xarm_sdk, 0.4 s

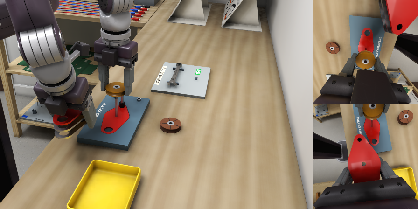R 373 -166 100, -5 41 -91, 100 10 -1, 68. L 403 -12 106, -1 0 -100, -100 0 1, 55. Base. Camera 725 -704 517, -25 82 -52, 95 32 4
right.set_servo_cartesian([373.0, -165.9, 99.5, -179.4, -24.3, 95.4])
right.set_gripper_position(611)
left.set_servo_cartesian([403.2, -12.5, 105.8, 179.3, 0.0, -89.8])
left.set_gripper_position(493)
base.move(0.0, 0.0, 0.0)

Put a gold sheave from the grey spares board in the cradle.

right.set_servo_cartesian([372.8, -166.1, 100.6, -179.4, -24.3, 95.4])
right.set_gripper_position(521)
left.set_servo_cartesian([403.0, -15.5, 96.0, 179.3, 0.0, -89.8])
left.set_gripper_position(403)
